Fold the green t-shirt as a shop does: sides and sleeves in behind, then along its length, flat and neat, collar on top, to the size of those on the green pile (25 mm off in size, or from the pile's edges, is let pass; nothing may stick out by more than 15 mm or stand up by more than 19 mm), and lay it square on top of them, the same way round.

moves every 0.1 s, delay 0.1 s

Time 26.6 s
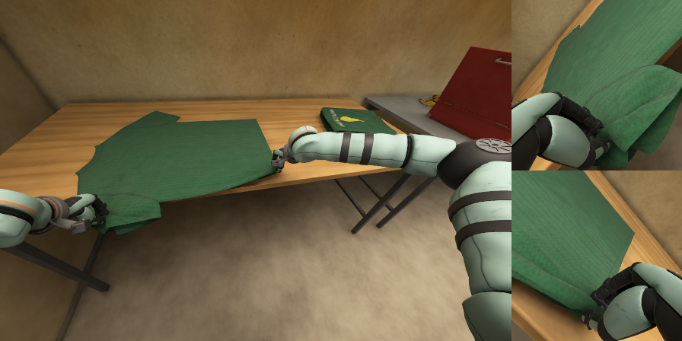C543 R525602364500600501475499597000t515536602i518549605m506549605e594538304 L409601306500600501526501403000t515461601i518449605m505453603e372533226 E485528

R505498483 L504498483
R504498484 L504498484
R504499485 L504499485
R504499486 L504499486
R503498488 L503498487
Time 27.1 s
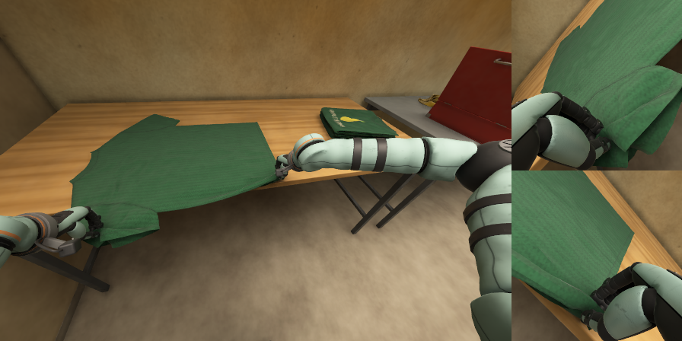C543 R527602355500600501474499597000t515536602i518549605m506549605e599537301 L412601298500600501525501403000t515461601i518449605m505453603e371532221 E485528

R503498489 L503498488
R502499491 L502499492
L502499496
hold
hold
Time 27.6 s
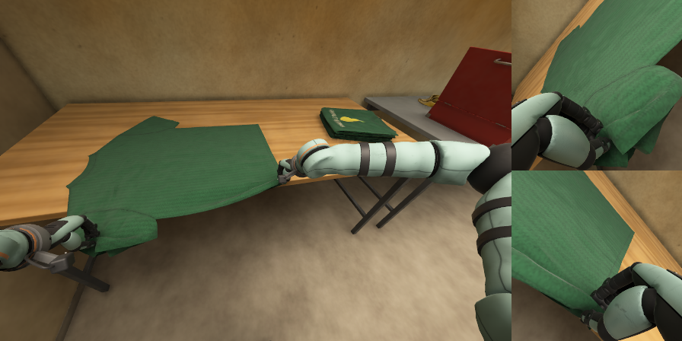C543 R529602351500600500474500597000t515536602i518549605m506549605e601537300 L413601293500600500526500403000t515461601i518449605m505453603e370532218 E485528

hold
L500498499
hold
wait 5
R500495500498500500500 L500491502498500499500
R500492502497500499500 L499484505497500499500
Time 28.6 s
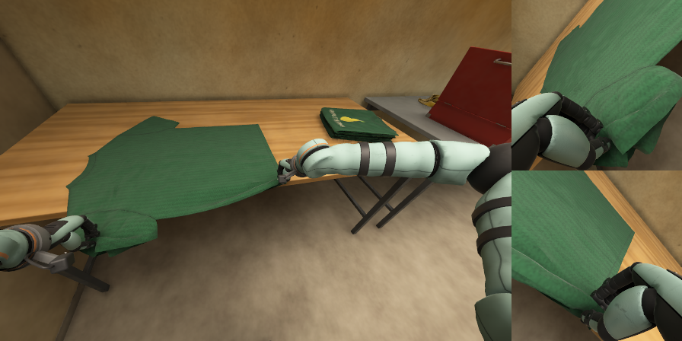C543 R529602351500600500474500597000t515536602i518549605m506549605e601536300 L413600293500600500525500403000t515461601i518449605m505453603e370532218 E485528

R500492504496500499500 L498480507496500499500
R499492505495500498500 L498479508495500499500
R499491506495500498500 L498478510494500499500t503471480
R498491506494500499500 L497476512494500499500
R498491507494500499500 L496476514494500499500e505491514
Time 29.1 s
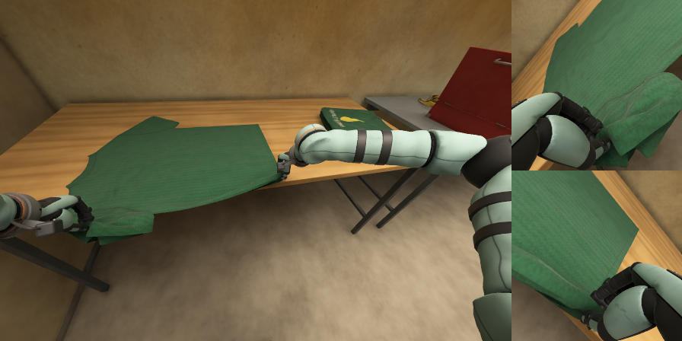C543 R528598354503600491475510596000t515536602i518549605m506549605e598534301 L412590298503599490525490404000t515461601i518449605m505453603e372529220 E485528

R498491507494500498500t504532479 L496477516494500498500
R499492508494500498500 L496477518494500498500
R498491509494500498500 L495478520494500499500
R498492509493500498500 L495480521493500499500
R498494509493500498500 L495482522493500498500
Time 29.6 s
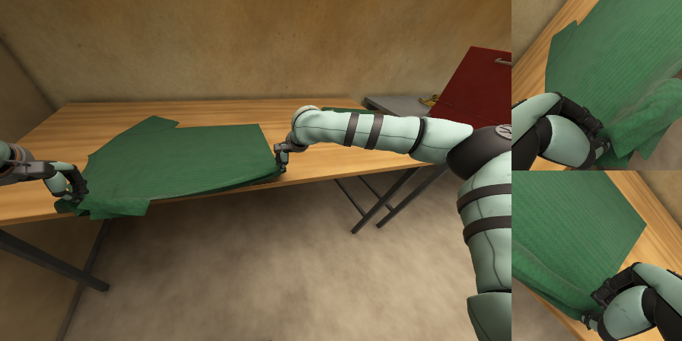C543 R527594358506597478475522594000t515536602i518549605m506549605e593533304 L409578308506597478525477406000t515461601i518449605m505453603e375524229 E485528

R498494510493501499500 L494484523494500498500
R497495509494501499500 L494486524494500499500
R498496509494500498500 L494488524494500499500
R498496509494500498500 L494490524494500499500
R498497509494500498500 L495492523494500499500
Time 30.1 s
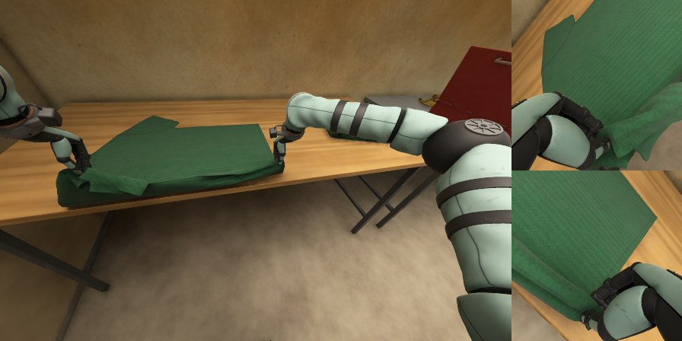C543 R525592363509593466477536591000t515536602i518549605m506549605e585533308 L405570321510593465524464410000t515461601i518449605m505453603e381523243 E485528

R498498508494500498500 L495494521495500499500
R498498507495500499500 L495496520495500499500
R498498506496500499500 L495497519496500499500
R499499506496500499500 L496498516496500499500
R499499505496500499500 L497499513497500500500
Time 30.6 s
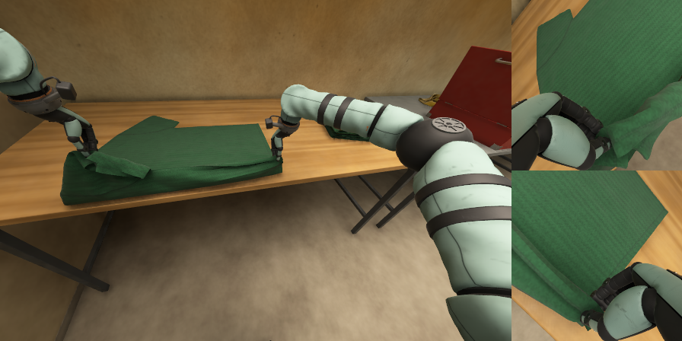C543 R524591367511589456478545586000t515536602i518549605m506549605e576535311 L403568333512589456522454414000t515461601i518449605m505453603e390524257 E485528

L498499507498500500500
hold
R501498498
L501498498
hold
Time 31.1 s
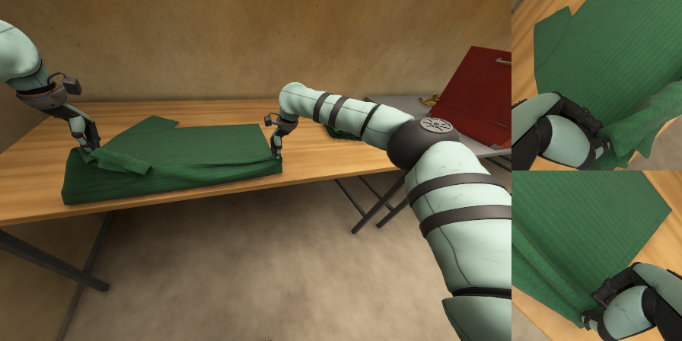C543 R524591369512588454478548585000t515536602i518549605m506549605e572536312 L402568335513587453522452415000t515461601i518449605m505453603e395525262 E485528

hold
hold
hold
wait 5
R501498498
R501498496 L501498496 B502500500
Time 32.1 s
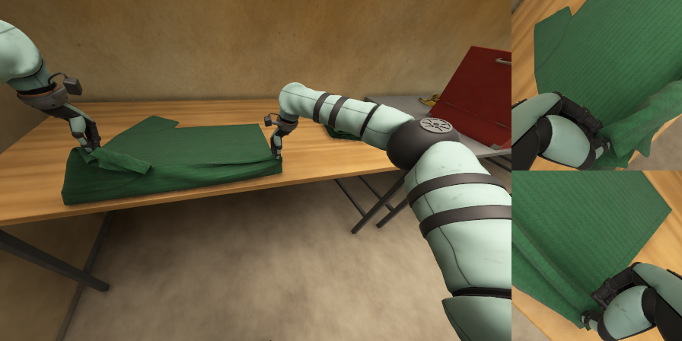C543 R524591369512588454478548585000t515536602i518549605m506549605e572536312 L402568336513588453522452415000t515461601i518449605m505453603e395525262 E485528

R501498495 L501498495 B503500500
R501499496 L501499495 B504500500
R501499495e499499500 L501499494 B504500500
R502498493e500497500 L502498493 B505500500
R503498492 L502498492 B507500500
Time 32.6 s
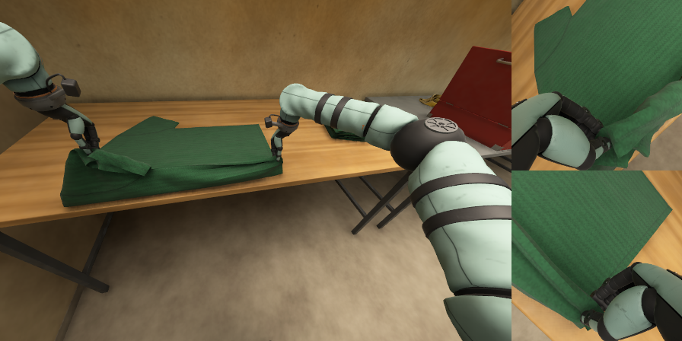C543 R524592367512588454478548585000t515536602i518549605m506549605e574535311 L402569334513588453522452415000t515461601i518449605m505453603e393525260 E485528

R503499491 L503499491 B508500500
R502499491 L503499491 B508500500
R503499490499500500500 L503498490 B509500500
R503498488 L503498488 B510500500
R503498488 L503499488 B511500500
